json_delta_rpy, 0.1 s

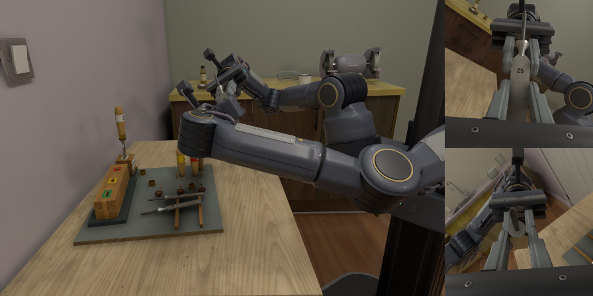R 436 -265 293, 59 77 -23, 59 -61 -53, 23. L 445 -235 270, -72 -69 -2, -59 60 53, 23. Base. Camera 833 378 436, -48 -80 -35, -85 52 -3

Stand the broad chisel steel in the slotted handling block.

{"right": {"grip": 0.12}, "left": {"grip": 0.34}}
